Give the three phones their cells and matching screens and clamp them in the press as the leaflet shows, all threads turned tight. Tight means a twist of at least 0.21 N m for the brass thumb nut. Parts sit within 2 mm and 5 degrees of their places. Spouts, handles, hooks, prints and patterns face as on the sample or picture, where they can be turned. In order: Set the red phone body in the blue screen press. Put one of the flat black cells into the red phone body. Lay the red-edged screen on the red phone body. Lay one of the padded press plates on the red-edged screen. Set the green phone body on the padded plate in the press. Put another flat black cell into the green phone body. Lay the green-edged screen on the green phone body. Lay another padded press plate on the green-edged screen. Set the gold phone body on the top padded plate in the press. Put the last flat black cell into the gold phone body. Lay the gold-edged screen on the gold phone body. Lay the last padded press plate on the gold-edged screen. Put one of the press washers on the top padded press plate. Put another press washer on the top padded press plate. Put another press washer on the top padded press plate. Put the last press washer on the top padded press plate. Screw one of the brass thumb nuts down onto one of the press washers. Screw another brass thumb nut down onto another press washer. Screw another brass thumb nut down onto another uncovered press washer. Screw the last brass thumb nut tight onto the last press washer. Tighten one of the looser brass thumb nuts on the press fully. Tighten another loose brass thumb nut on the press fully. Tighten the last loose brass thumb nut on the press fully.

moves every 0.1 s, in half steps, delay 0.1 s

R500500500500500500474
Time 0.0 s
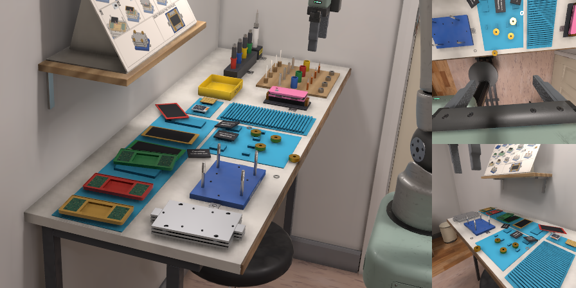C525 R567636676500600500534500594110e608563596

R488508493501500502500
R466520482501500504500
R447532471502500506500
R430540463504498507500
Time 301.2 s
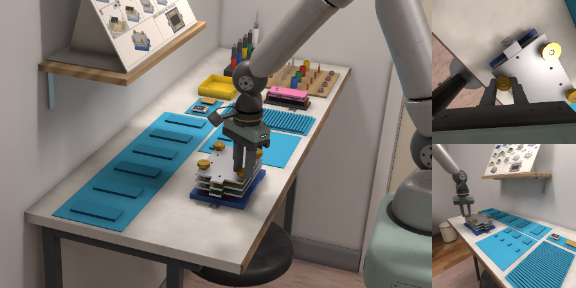C525 R522696612500600500447500585027e579570593

R500500500500610500500
R500500500500610500500
R500500500500610500500
R500500500500610500500
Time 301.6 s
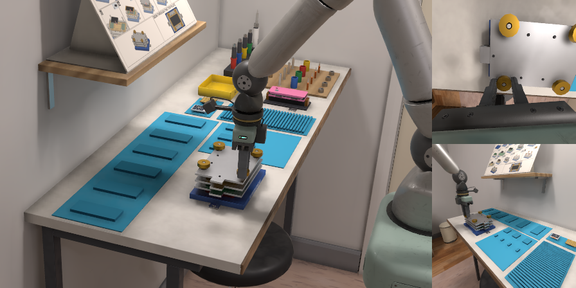C525 R522696612500600500528500596027e577569588

R500500500500612500500
R500500500500610500500
R500500500500610500500
R500500500500610500500
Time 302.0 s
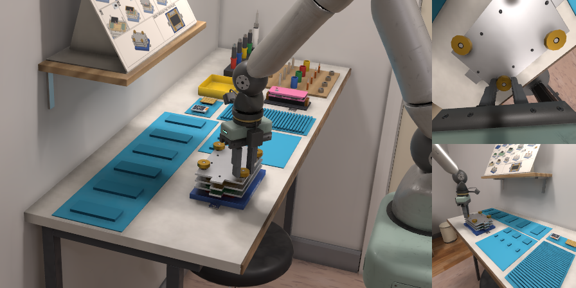C525 R522696612500600500590500543027e575570583

R500500500500610500500
R500500500500610500500
R500500500500612500500
R500500500500612500500
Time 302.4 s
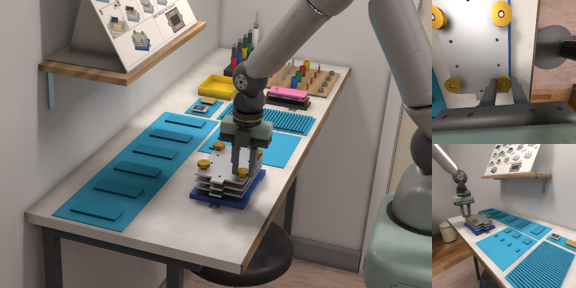C525 R522696612500600500592500461027e573570577

R500500500500586500500
R500500500500542500500
hold
R500500500500504500500
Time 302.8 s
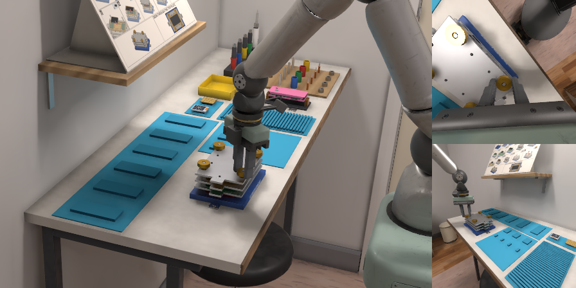C525 R522696612500600500556500417029e571571573

hold
R500500500500504500511
hold
R500500500500502500500
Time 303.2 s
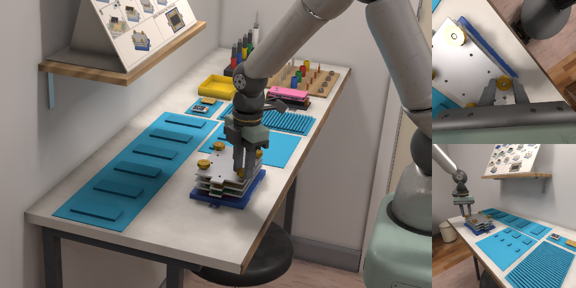C525 R522696612500600500554500416040e571571573

hold
R500498500500486500500
R500492500500458500500
R500484500500430500500
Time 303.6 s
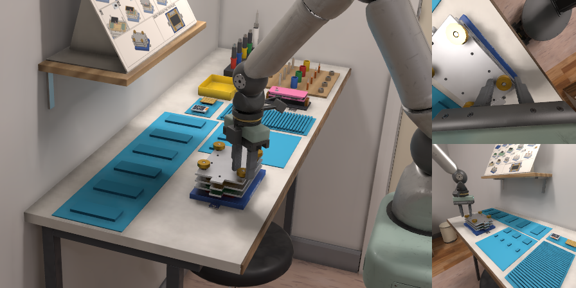C525 R522696612500600500561500421040e571571574

R500480500500408500500
R498482501500396500500
R493486504500394500500
R485492506500392500500
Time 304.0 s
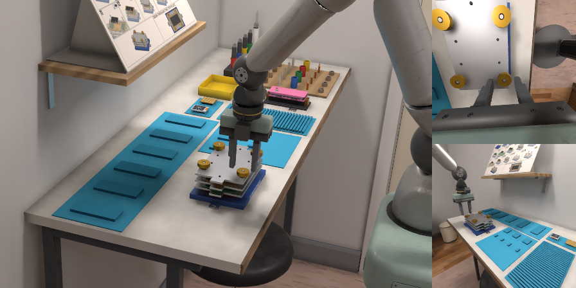C525 R522692612500600500598500481040e575569577

R481496507500392500500
R479500508500392500500
R479500508500392500500
R477500508500392500500
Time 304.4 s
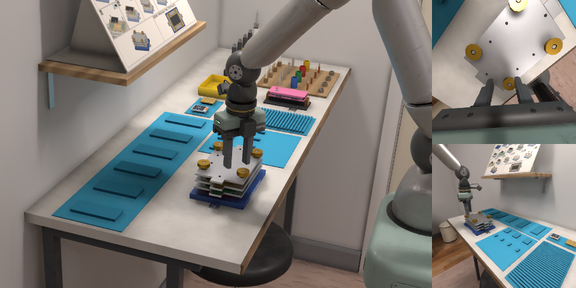C525 R518691614500600500581500559040e576569583

R477500508500392500500
R479500508500392500500
R479500508500394500500
R479500508500394500500
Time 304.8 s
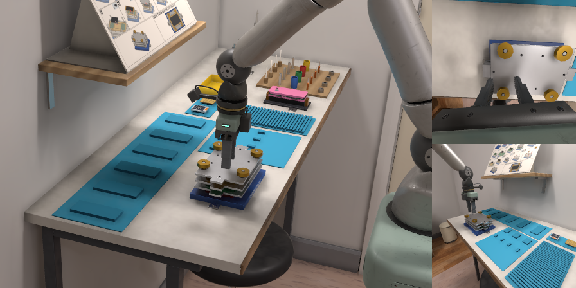C525 R513691616500600500511500599040e574571589

R477498508500392500500
R479500508500392500500
R479500508500392500500
R479500508498392501500
